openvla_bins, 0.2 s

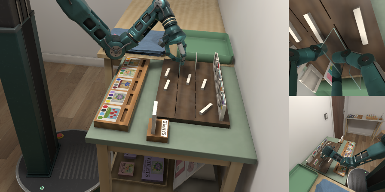R 152 -158 1241, 25 82 51, -36 -41 84, 20, tips 0 -27 152, 0 0 146, -24 14 153. Base. Camera 649, 3 -83 -56

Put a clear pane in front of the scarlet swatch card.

144 112 114 130 129 129 38 128 128 128 128 128 128 128 128 128 128 128 128
